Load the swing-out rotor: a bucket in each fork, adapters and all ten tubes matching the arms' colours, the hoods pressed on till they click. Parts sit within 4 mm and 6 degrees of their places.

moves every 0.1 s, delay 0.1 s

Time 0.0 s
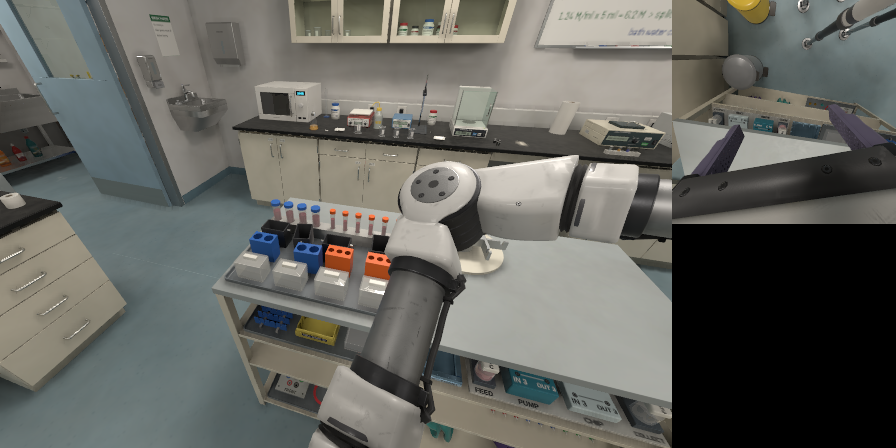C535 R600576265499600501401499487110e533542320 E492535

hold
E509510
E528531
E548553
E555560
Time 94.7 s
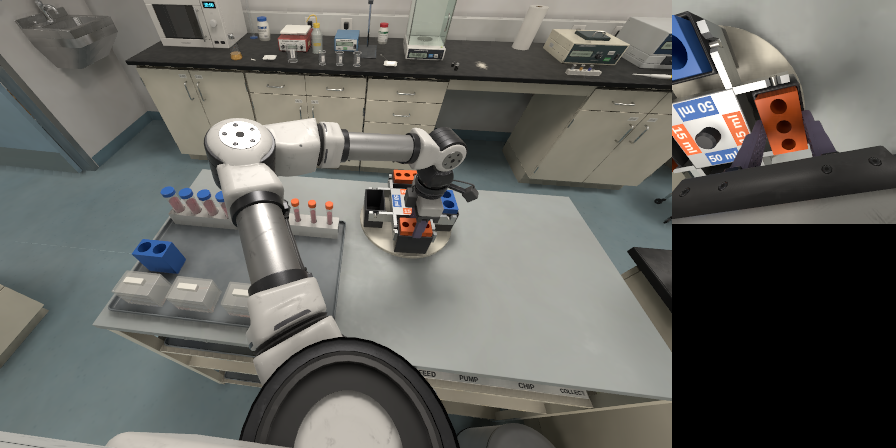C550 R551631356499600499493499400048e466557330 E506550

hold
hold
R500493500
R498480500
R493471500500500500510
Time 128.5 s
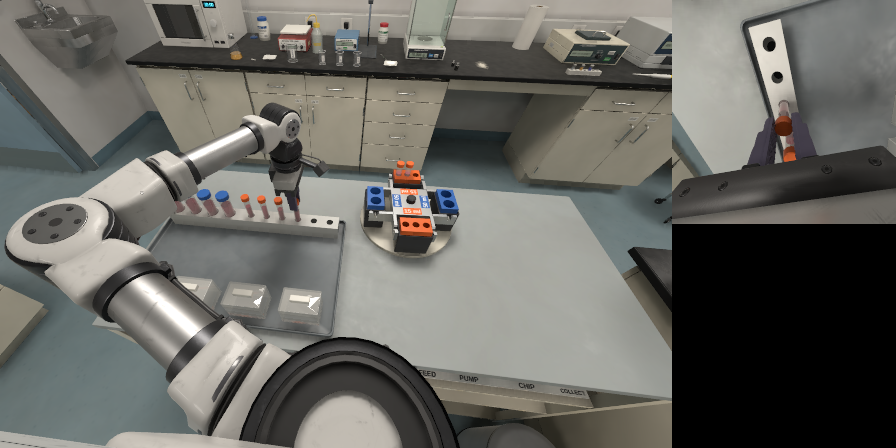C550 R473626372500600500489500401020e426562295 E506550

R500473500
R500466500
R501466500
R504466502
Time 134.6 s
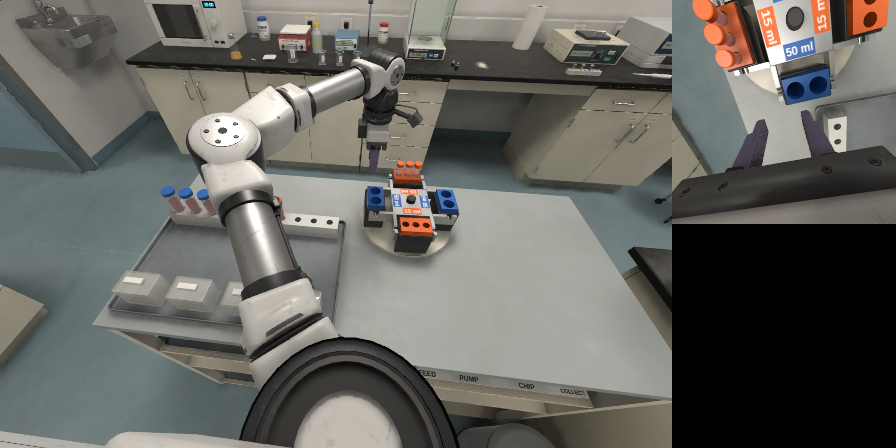C550 R522610393500600500492500400044e463554328 E506550

R448507483
R448506483
R449506483499501500500
R449506483
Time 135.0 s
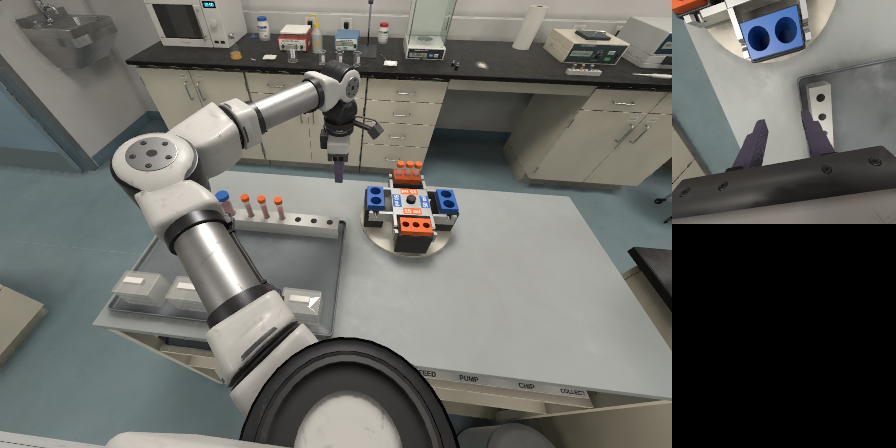C550 R500612386501600501491501400044e445554316 E506550

R449506484e471500469
R448506484
R448506483500501500500
R450507483
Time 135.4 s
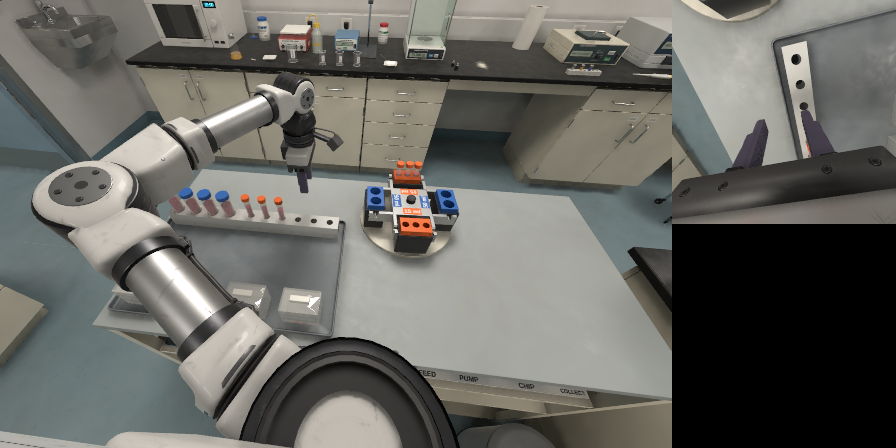C550 R478615379501600500490500400044e432555303 E506550

R458505486
R469504490
R484502495
R495501498
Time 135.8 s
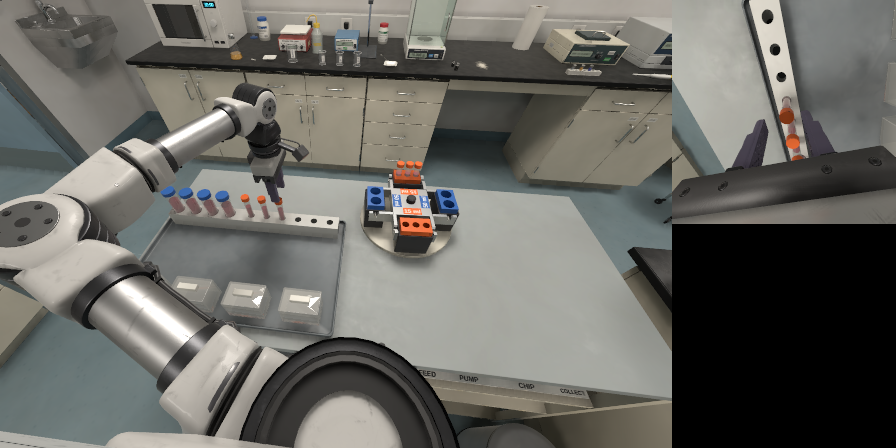C550 R462617373501600500489501401044e425557291 E506550

hold
R500500500
R500502500
R500509500499501500500
R501518500
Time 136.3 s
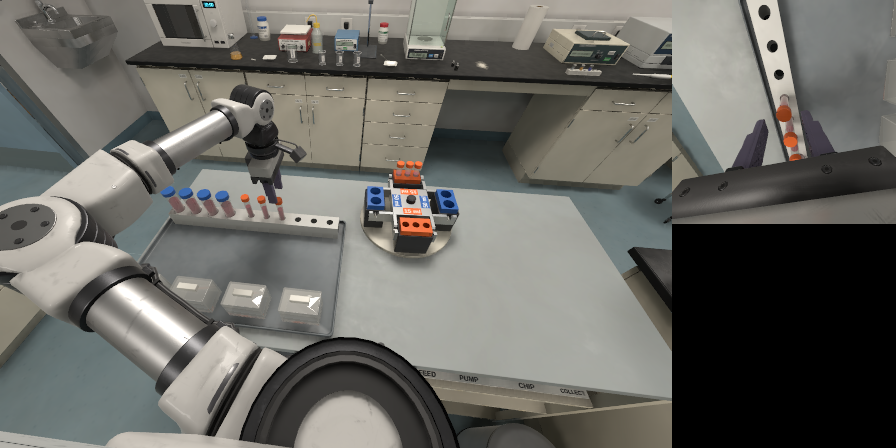C550 R462618373501600500489500401044e424557290 E506550

R500520500
R500517500
R500510500
R500504500
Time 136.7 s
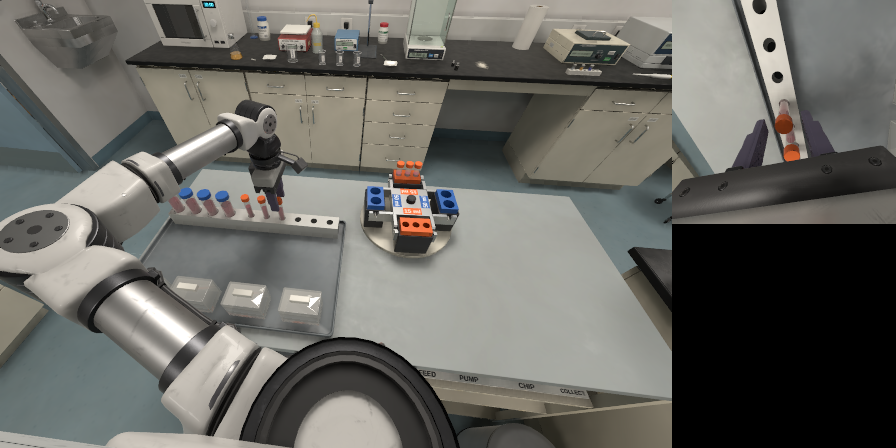C550 R462625373501600499488499401044e424561291 E506550

hold
R500500500500500500460
R500500500500500500460
R500500500500500500460
hold
R500499500500500500460
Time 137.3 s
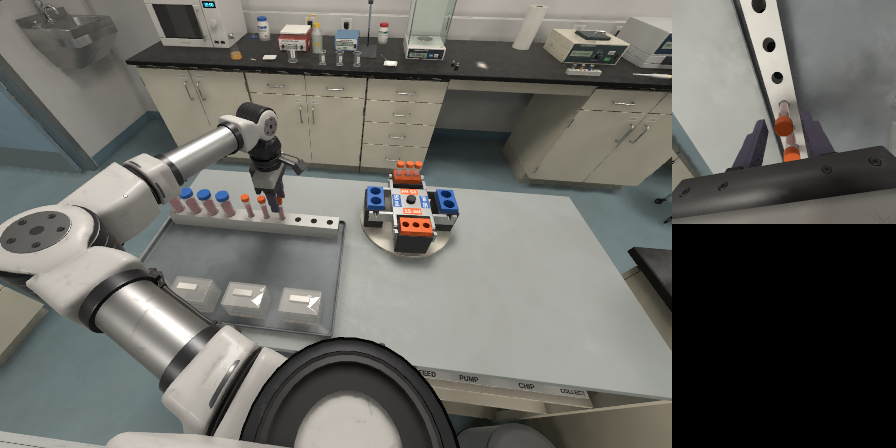C550 R462626373501600499488499401042e424561291 E506550

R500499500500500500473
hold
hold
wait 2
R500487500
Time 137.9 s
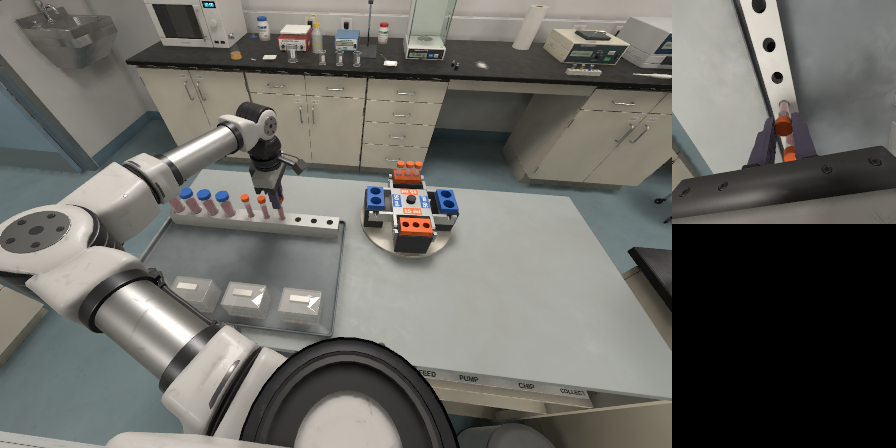C550 R462626373501600499488499401020e424561291 E506550

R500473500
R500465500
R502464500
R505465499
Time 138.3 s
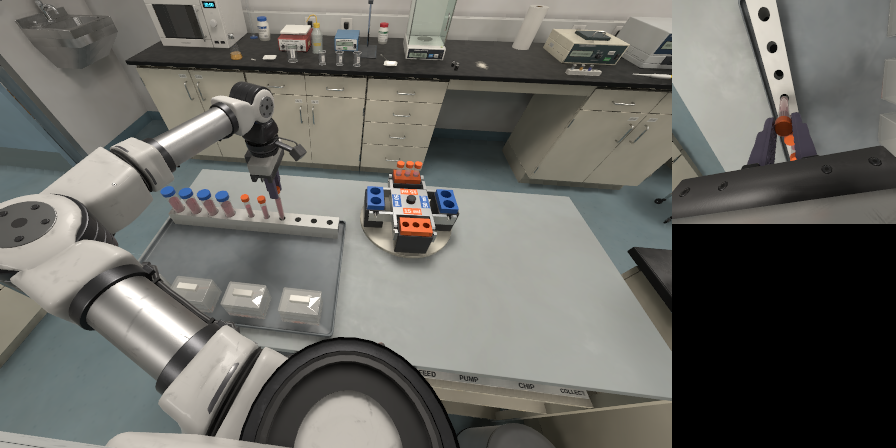C549 R462614373501600500488500401021e424557291 E506550

R509466498
R519469496
R531474494500499500500
R543484492
